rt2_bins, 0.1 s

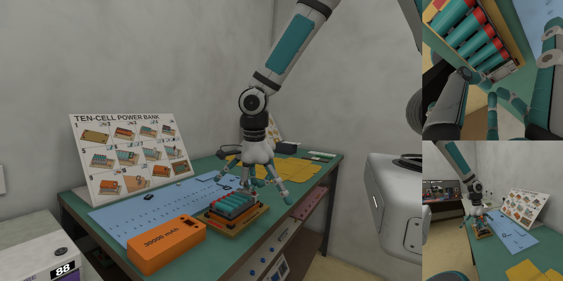R 421 -31 73, -2 -14 -99, -12 -98 14, 14, tips 0 -15 132, 112 -37 130, 8 12 133, -9 12 132, -112 -37 130. Base. Camera 221 526 305, 53 -83 -16, -84 -54 3

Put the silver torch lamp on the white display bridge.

0 139 128 130 129 128 148 229 128 128 128 128 128 128 128 128 128 128 128 128 128 128 128 128 128 128
